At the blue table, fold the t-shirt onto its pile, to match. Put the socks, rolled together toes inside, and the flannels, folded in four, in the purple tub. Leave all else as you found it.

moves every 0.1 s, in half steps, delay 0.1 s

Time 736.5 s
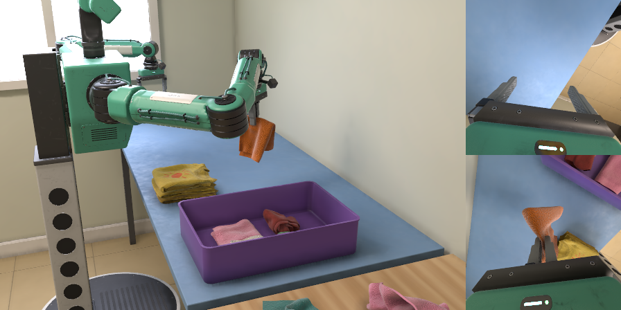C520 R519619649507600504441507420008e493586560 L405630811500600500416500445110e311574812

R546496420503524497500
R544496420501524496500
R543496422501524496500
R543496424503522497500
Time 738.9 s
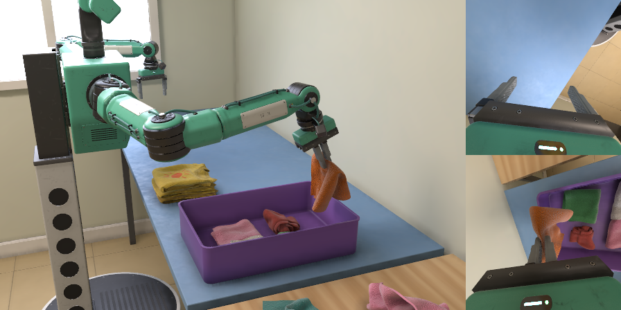C520 R564627568538592513413540470008e458588525 L405630810500600500416500446110e311574812

R505548487505500489500
R505550489505500489500
R504548491503500488500
R501542494502500490500
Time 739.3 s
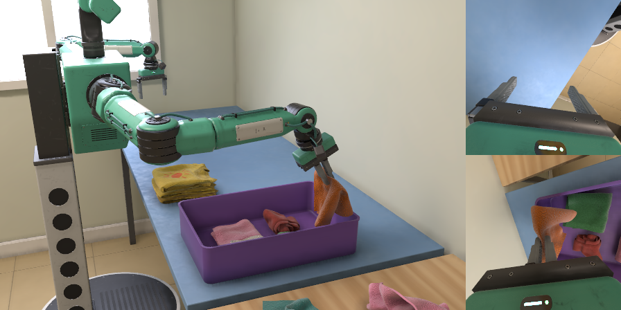C520 R565638565545588515417547471008e455589523 L405630810500600500416500446110e311574812

R499524496
hold
R498498500500500498500
hold
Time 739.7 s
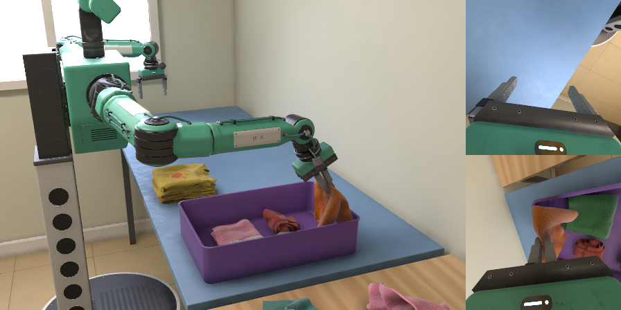C520 R565642565547587516418549471008e454590522 L405630810500600500416500446110e311574812

hold
R498496500502500499500
hold
R498496500500500498500
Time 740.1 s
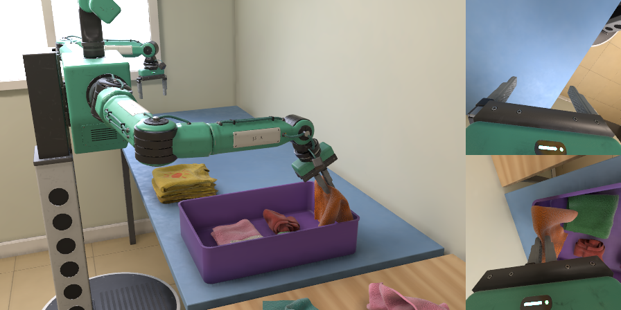C520 R565642565547587517418550472008e453590522 L405630810500600500416500446110e311574812

hold
hold
hold
hold
R505500503501500496500
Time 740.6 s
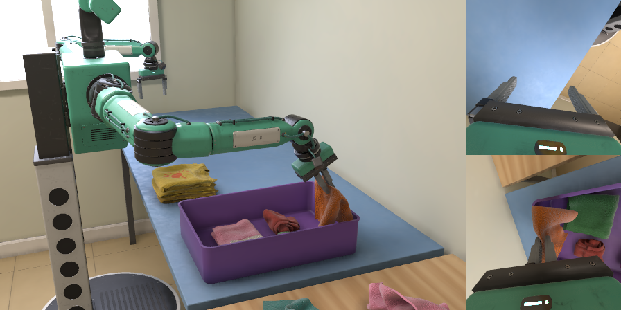C520 R565642565547587516418550471008e453590522 L405630810500600500416500446110e311574812

R513504507501500494500
R517506508504500493500
R517508508504500491500
R513510505505500489500
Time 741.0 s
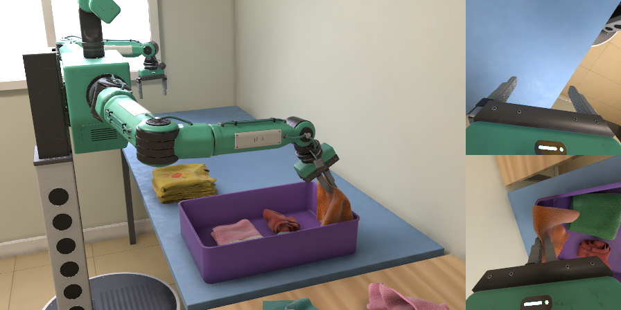C520 R568643566550584518420553472008e455590523 L405630811500600500416500446110e311574812

R511512505505500489500
R509514504503500488500
R507518506503500486500
R501522502505500489500
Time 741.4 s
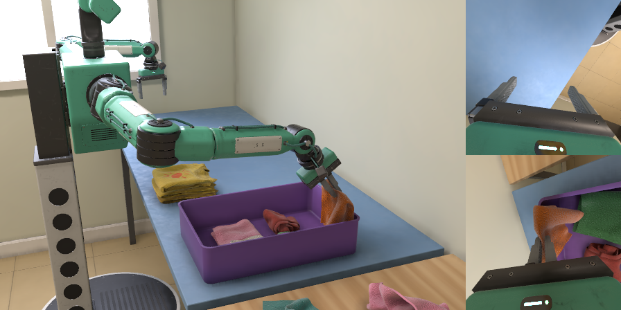C520 R571646567557580520425560474008e454591523 L405630810500600500416500446110e311574812

R494524499504500491500
R487526495502500492500
R481528493501500494500
R479524493501500496500
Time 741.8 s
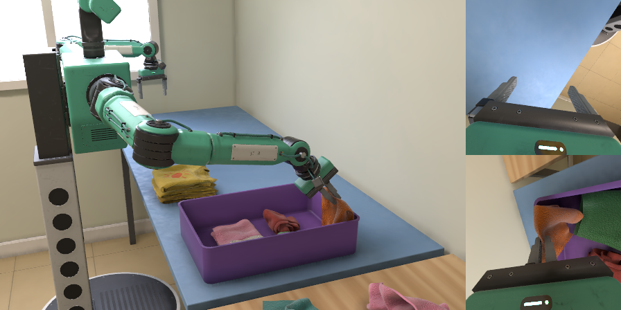C520 R570652567562576522428565475008e452591521 L405630810500600500416500446110e311574812

R477518492
R476514490
R473512492
R471510491
